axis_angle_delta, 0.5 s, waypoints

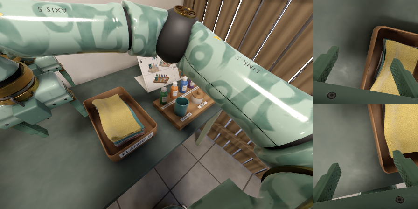R 448 105 1014, 18 -3 -98, 21 -98 7, 84. L 617 140 1012, 22 -3 -97, 21 -98 8, 84. Base. Head -26 46. Camera 195 -35 1249, 63 -30 -72, -43 -90 0

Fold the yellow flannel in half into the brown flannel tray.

right position: 0.1 1.8 4.2; rotation: 0.97 0.22 0.01 4.1; gripper: 11.0
left position: 0.0 1.7 4.3; rotation: 0.98 0.22 0.01 3.6; gripper: 11.0
base: 0.0 0.0 0.0
